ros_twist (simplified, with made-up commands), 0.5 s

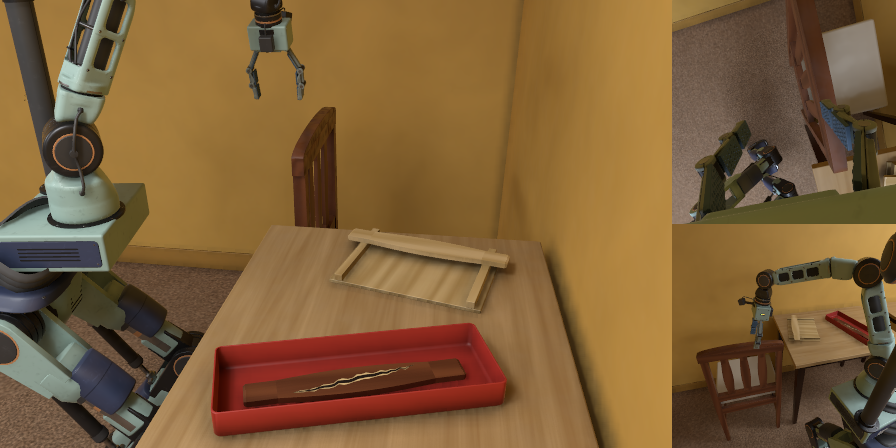R 388 413 1012, 5 23 -97, 99 -15 1, 100. Base. Camera 560 -1117 1376, -2 90 -43, 100 1 -2

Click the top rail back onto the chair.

twist: {linear: {x: -0.002, y: -0.001, z: 0.001}, angular: {x: 0.00, y: 0.00, z: 0.00}}
gripper: {position: 0.100}
cmd_vel: {linear: {x: 0.000, y: 0.000}, angular: {z: 0.000}}
